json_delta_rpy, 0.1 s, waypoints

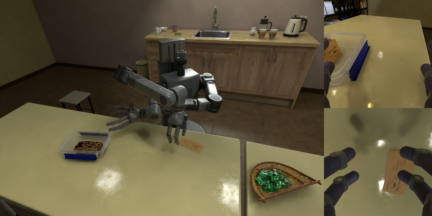R 573 -285 78, 8 -6 -99, -67 74 -10, 70, tips 22 -45 176, 22 44 175, -22 44 176, -22 -44 176. L 278 -593 112, -36 -93 -11, -93 36 0, 151, tips 23 88 176, 22 -88 176, -22 -87 176, -22 88 176. Camera 1279 -617 799, -78 28 -55, 37 93 -5

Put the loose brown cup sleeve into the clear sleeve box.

{"right": {"position": {"x": 1.1, "y": 25.8, "z": -9.2}, "rotation": {"roll": 1.6, "pitch": 1.9, "yaw": -2.9}, "thumb": {"thumb_x": 0.0, "thumb_y": 0.3, "thumb_z": -0.1}, "index": {"index_x": 0.0, "index_y": 0.4, "index_z": 0.0}, "middle": {"middle_x": 0.0, "middle_y": 0.4, "middle_z": 0.0}, "ring": {"ring_x": 0.0, "ring_y": -0.3, "ring_z": 0.0}}, "left": {"position": {"x": 0.5, "y": 0.2, "z": -0.2}, "rotation": {"roll": -0.2, "pitch": -0.4, "yaw": 0.0}, "thumb": {"thumb_x": 0.0, "thumb_y": -0.1, "thumb_z": 0.0}, "index": {"index_x": 0.0, "index_y": 0.4, "index_z": 0.1}, "middle": {"middle_x": 0.0, "middle_y": 0.1, "middle_z": 0.1}, "ring": {"ring_x": 0.0, "ring_y": -0.1, "ring_z": 0.1}}}
